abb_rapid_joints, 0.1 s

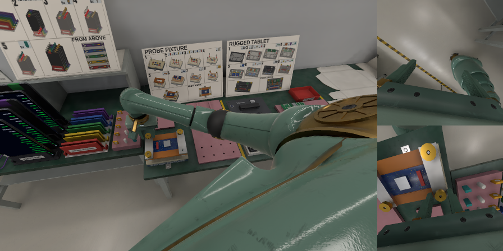R joints 46 14 -46 80 81 -125 -66, 499 -125 75, 0 -1 -100, 49 87 -1, 34. L joints -3 112 -22 118 114 -62 40, 322 470 199, 0 0 -100, 0 -100 0, 110. Torso joints 371. Base. Head -38 53. Camera 113 -45 624, 47 -37 -80, -62 -79 0
T_ROB_R: MoveAbsJ [45.6,14.0,-45.5,79.7,80.5,-125.5,-66.3], vmax, fine, tool0;
T_ROB_R: g_MoveTo 34.1;
T_ROB_L: MoveAbsJ [-3.3,112.3,-22.1,118.3,113.8,-61.7,39.9], vmax, fine, tool0;
T_ROB_L: g_MoveTo 110.0;
Set_torso [370.9];
Set_base [0.0,0.0,0.0];
Set_head [-38.1,53.4];

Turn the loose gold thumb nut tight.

T_ROB_R: MoveAbsJ [46.6,14.8,-47.2,79.3,81.7,-124.0,-93.9], vmax, fine, tool0;
T_ROB_L: MoveAbsJ [-3.2,112.3,-22.2,118.3,113.9,-61.8,39.8], vmax, fine, tool0;
Set_head [-37.9,53.4];
